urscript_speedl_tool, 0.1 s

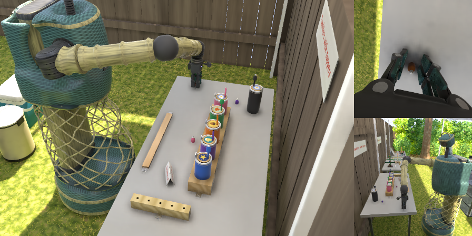R 110 1127 1730, 1 100 0, -28 0 -96, 36. Base. Camera 1147, 0 63 78, 100 1 0

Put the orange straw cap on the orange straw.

speedl(in_tool([0.000, 0.000, 0.000, 0.00, 0.00, 0.00]), a=5)
rq_move(228)
set_base([0.000, 0.000, 0.00])
